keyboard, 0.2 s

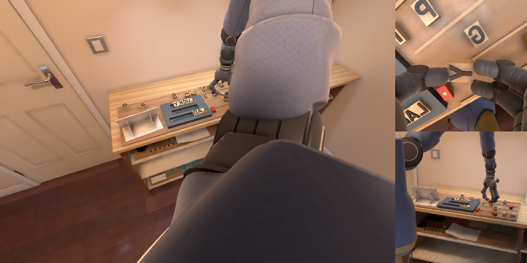R 148 626 786, 0 100 1, 95 0 -31, 28, tips 0 -27 158, 15 24 160, -15 24 160. Base. Head -59 51. Camera 708, 0 78 63, 100 0 0

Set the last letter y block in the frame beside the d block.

> a51 r1 s30 e13 x15
